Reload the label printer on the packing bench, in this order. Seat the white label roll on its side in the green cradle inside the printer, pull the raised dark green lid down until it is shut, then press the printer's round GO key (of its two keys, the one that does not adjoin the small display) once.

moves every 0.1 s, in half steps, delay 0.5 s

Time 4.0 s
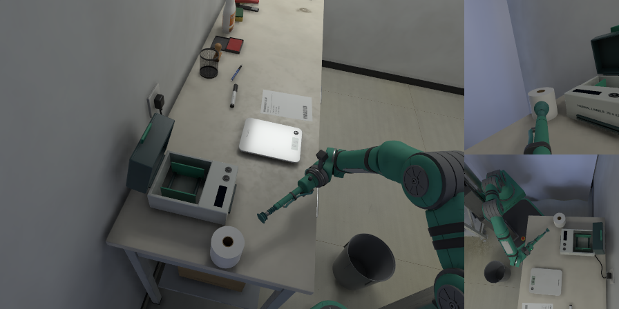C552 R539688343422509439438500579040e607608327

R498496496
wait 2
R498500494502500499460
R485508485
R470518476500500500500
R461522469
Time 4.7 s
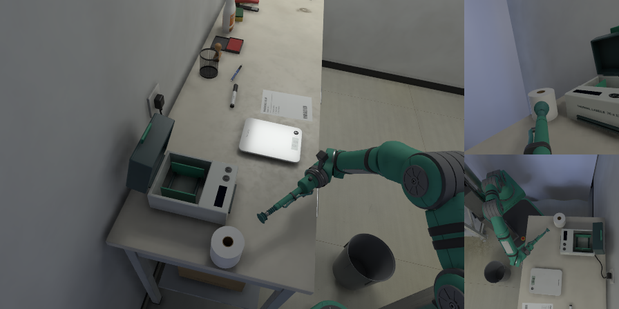C552 R539688342421508439439500579040e607609327

R457520466
R460512467
R469504472
R476500480
R483498485
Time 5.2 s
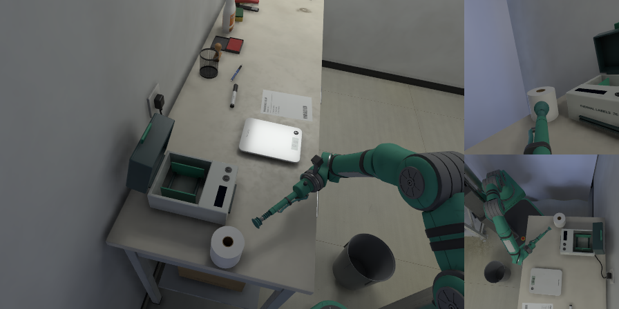C552 R534691339422509439438500579000e605609326

R489498489
R495498493
hold
R498492494
R498478496503500497500
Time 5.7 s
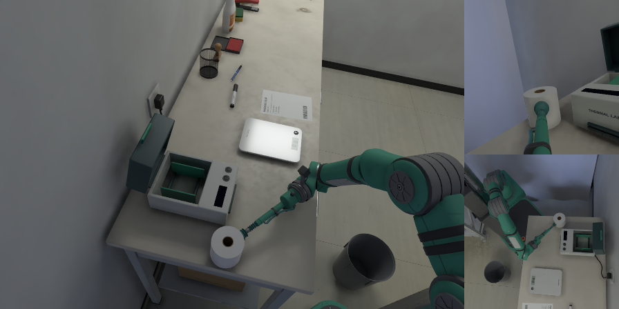C552 R525694332422509439438500579000e599609325

R498462496506500493500
R498450496509500490500
R499444498512500486500
R499462498
R498486496
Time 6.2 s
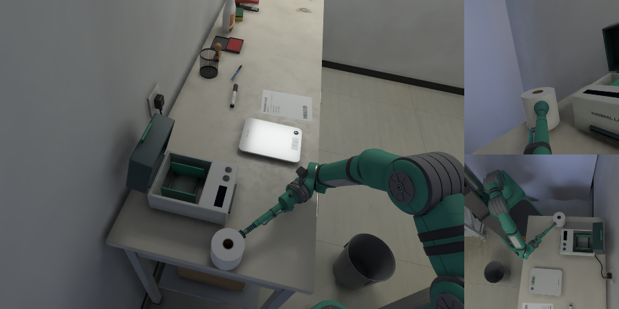C552 R524693331422509438438500579000e597608324

R497498499498502501500
hold
hold
R492484501508498499500
R482468508518496497500
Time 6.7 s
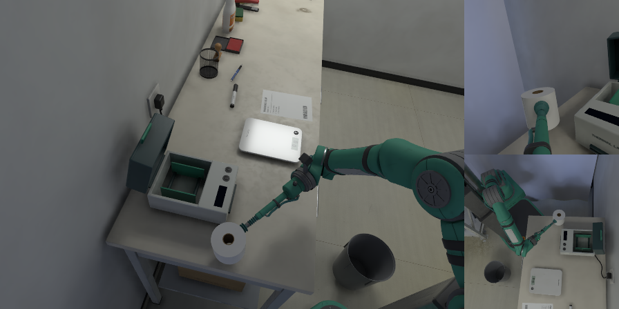C552 R524682331423521439438500578000e599594315

R471452514525494494500
R467446519529494492500
R466444521533494490500
R466446523533494490500
R465452526531494491500
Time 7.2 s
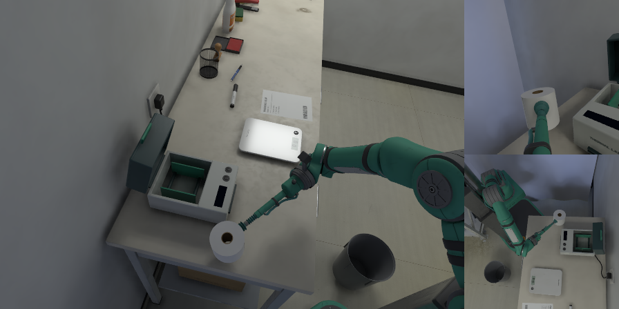C552 R523680332424524440437498578000e599593314

R467460529532494493500
R468468533534494492500
R469472535533496490500
R469476539533496490500
R470482541533496490500
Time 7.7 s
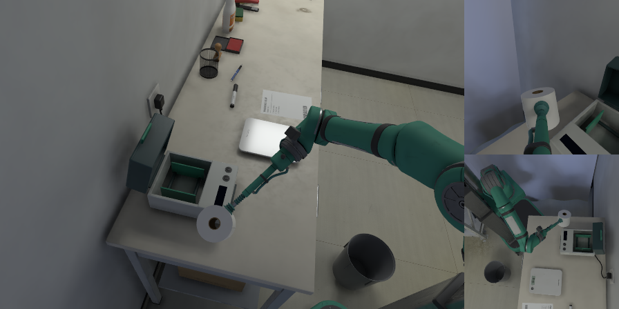C552 R513666338432549445431482570000e596582303

R469488539533496490500
R469494539534496492500
R470498541533496490500
R470500541533496490500
R469502539533496490500
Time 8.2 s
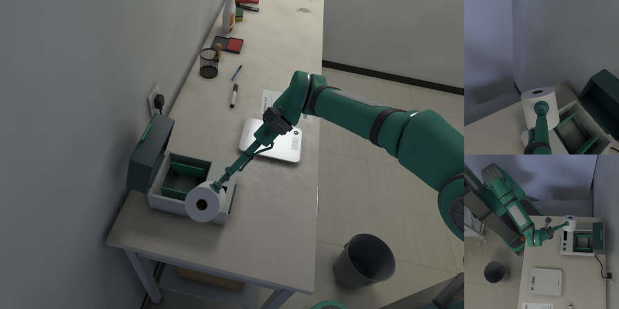C552 R505659348441570460424469557000e591578297

R472504536533494490500
R472506531534494488500
R473510529532494489500
R476510521530494489500
R484514513527496491500
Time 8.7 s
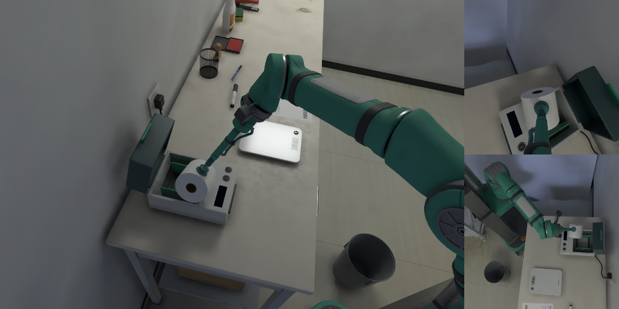C552 R496659360451585482418462542000e585578294

R489510505519496494500
R492506501513496495500
hold
hold
hold
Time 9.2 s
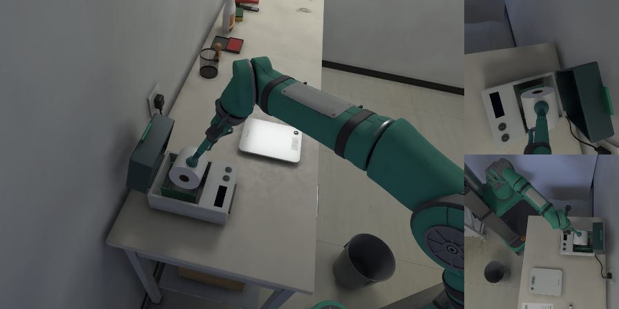C552 R489662368462592507411462526000e579578290

R498498501503500501500
hold
R493504499
R487514501500498500500
R484528503503496501500
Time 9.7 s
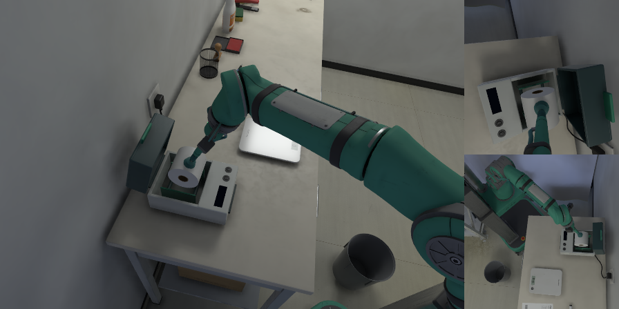C552 R488664368465593513409463521000e578577288

R484540503
R486548502501500502500
R488552503
R494548502
R496536500
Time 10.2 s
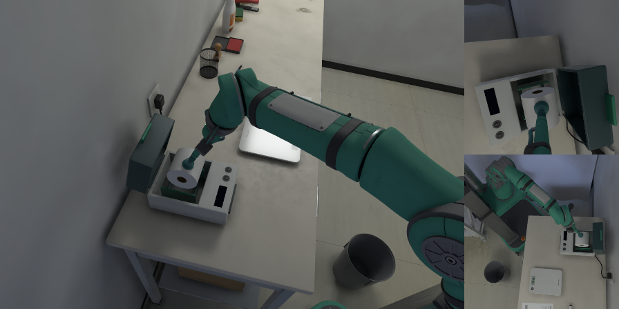C552 R487666368465593513409463520000e577578288

R498524501
R500518500
R500510500
hold
hold
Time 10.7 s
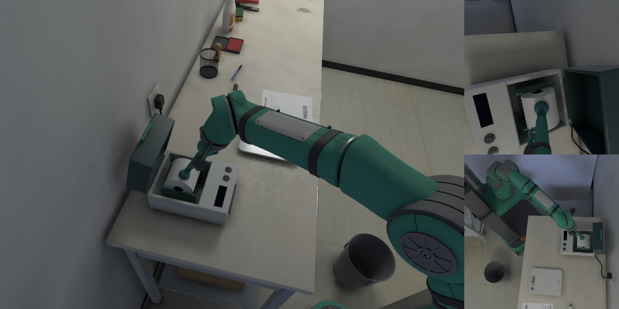C552 R484680369465593514409463519000e574582291

R497504499499500498530
R497496499
R499472498
R502444499501500502500
R504418505502500506500
R502402510502498510500
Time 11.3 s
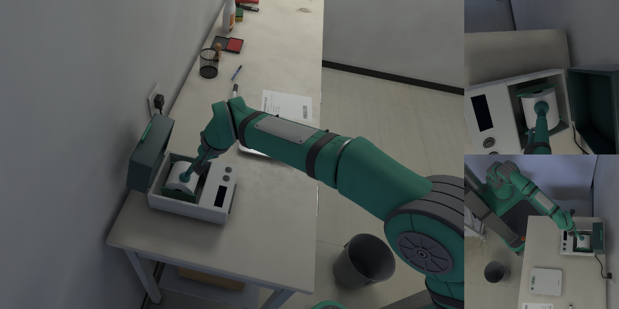C552 R484683369464592514409462519000e573583291

R495396513499498513500
R483400516499498513500
R465408515500498515500
R449416513501498517500
R434428513501496517500
